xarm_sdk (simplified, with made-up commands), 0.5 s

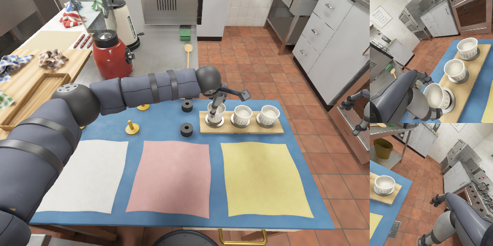R 460 -501 1032, 0 0 -100, 96 -26 0, 86, tips 15 -4 125, 24 97 126, 6 97 125, -10 40 66, -21 39 60. L 578 -121 955, 0 -1 -100, -88 47 0, 60, tips 15 -8 125, 23 -83 126, 6 -82 125, -10 -42 56, -22 -41 51. Base. Head 0 52. Camera 126 0 1437, 62 0 -79, 0 -100 0
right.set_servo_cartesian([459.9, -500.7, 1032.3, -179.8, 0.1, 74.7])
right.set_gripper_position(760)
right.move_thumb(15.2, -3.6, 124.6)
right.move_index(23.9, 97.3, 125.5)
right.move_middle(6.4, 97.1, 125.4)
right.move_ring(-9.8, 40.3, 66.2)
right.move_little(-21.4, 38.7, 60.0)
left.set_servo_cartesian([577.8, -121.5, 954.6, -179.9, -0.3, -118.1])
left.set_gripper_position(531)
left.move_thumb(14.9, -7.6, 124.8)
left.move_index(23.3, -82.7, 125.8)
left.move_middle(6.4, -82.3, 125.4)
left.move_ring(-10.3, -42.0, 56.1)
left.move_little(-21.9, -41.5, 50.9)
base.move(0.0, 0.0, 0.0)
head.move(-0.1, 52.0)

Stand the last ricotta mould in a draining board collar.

right.set_servo_cartesian([459.7, -500.5, 1032.5, -179.8, 0.1, 74.7])
right.set_gripper_position(758)
right.move_thumb(15.2, -3.5, 124.6)
right.move_index(23.9, 97.4, 125.5)
right.move_middle(6.3, 97.3, 125.4)
right.move_ring(-9.8, 40.4, 65.5)
right.move_little(-21.2, 38.6, 60.0)
left.set_servo_cartesian([579.0, -123.4, 938.5, -179.9, -0.3, -118.1])
left.set_gripper_position(400)
left.move_thumb(15.0, -15.8, 124.7)
left.move_index(22.9, -79.1, 125.7)
left.move_middle(6.4, -77.8, 124.6)
left.move_ring(-10.5, -42.3, 55.8)
left.move_little(-21.2, -40.6, 51.6)
head.move(-0.1, 51.8)
